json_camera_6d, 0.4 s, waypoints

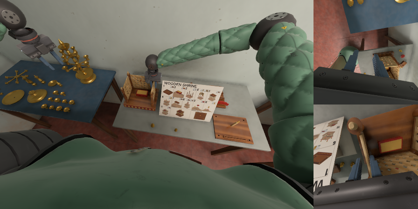R -25 -142 797, 0 51 86, -99 -14 8, 22. L -524 -207 543, 0 51 86, 52 -74 44, 40. Base. Head 9 59. Camera 1593, 0 -51 -86
{"right": {"position": [-0.025, -0.142, 0.797], "rotation": [-0.157, 0.847, -0.508, -0.988, -0.136, 0.079], "gripper": 0.022}, "left": {"position": [-0.524, -0.207, 0.543], "rotation": [-0.855, -0.445, 0.265, 0.518, -0.735, 0.437], "gripper": 0.040}, "base": [0.000, 0.000, 0.000], "head": [0.157, 1.023]}

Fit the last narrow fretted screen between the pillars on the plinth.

{"right": {"position": [-0.024, -0.142, 0.797], "rotation": [-0.157, 0.847, -0.509, -0.988, -0.136, 0.080], "gripper": 0.010}, "left": {"position": [-0.524, -0.207, 0.543], "rotation": [-0.855, -0.445, 0.265, 0.518, -0.735, 0.437], "gripper": 0.040}, "base": [0.000, 0.000, 0.000], "head": [0.157, 1.022]}
